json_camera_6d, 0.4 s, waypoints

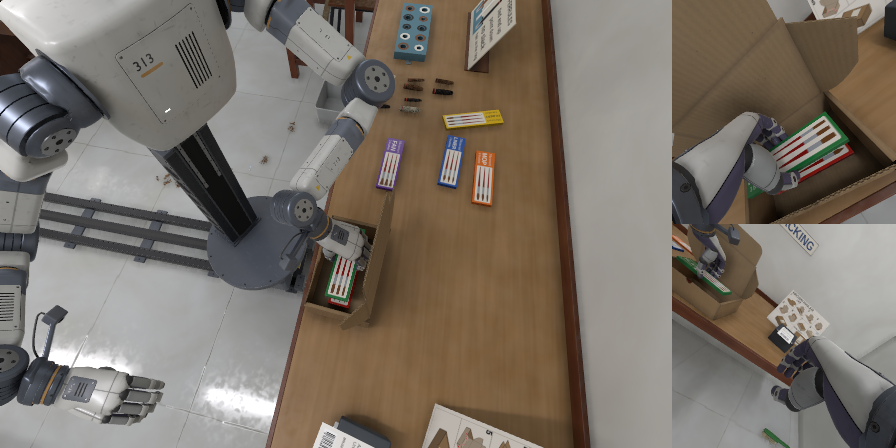R -352 307 644, 36 45 82, 91 0 -41, 21, tips 15 29 124, 21 64 126, 4 64 126, -13 65 122, -27 67 109. L 23 89 815, 4 43 90, -96 -22 15, 50, tips 15 -16 124, 21 -80 125, 4 -80 125, -13 -81 122, -27 -77 109. Base. Camera 1676, -3 -42 -90
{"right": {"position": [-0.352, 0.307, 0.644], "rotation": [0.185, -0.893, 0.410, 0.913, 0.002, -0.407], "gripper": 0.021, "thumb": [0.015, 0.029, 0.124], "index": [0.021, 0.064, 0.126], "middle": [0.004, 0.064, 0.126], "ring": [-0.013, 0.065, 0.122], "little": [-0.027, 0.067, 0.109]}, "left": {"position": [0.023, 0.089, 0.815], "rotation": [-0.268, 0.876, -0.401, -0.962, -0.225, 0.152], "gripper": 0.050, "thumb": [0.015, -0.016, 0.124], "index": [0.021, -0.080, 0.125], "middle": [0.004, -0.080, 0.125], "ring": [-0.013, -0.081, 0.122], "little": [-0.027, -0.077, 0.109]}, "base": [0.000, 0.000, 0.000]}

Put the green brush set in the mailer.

{"right": {"position": [-0.352, 0.307, 0.644], "rotation": [0.185, -0.893, 0.410, 0.913, 0.002, -0.408], "gripper": 0.021, "thumb": [0.015, 0.029, 0.124], "index": [0.021, 0.064, 0.126], "middle": [0.004, 0.065, 0.126], "ring": [-0.012, 0.064, 0.122], "little": [-0.027, 0.067, 0.109]}, "left": {"position": [0.026, 0.095, 0.828], "rotation": [-0.268, 0.875, -0.404, -0.962, -0.224, 0.154], "gripper": 0.036, "thumb": [0.015, -0.030, 0.122], "index": [0.021, -0.072, 0.125], "middle": [0.004, -0.076, 0.124], "ring": [-0.012, -0.078, 0.121], "little": [-0.027, -0.077, 0.109]}, "base": [0.000, 0.000, 0.000]}
